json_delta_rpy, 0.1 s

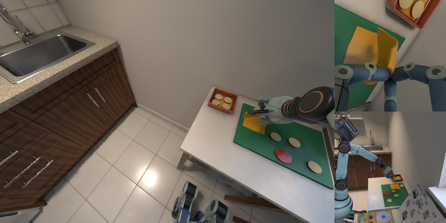R 509 28 128, 60 3 -80, 80 -2 60, 3, tips 0 -10 131, 8 5 132, -8 5 131. Base. Camera 65 246 514, 49 29 -82, 50 -86 0

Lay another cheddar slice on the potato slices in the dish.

{"arm": {"position": {"x": 10.6, "y": 20.2, "z": 1.1}, "rotation": {"roll": 1.3, "pitch": 1.9, "yaw": 0.2}, "grip": 0.00}}
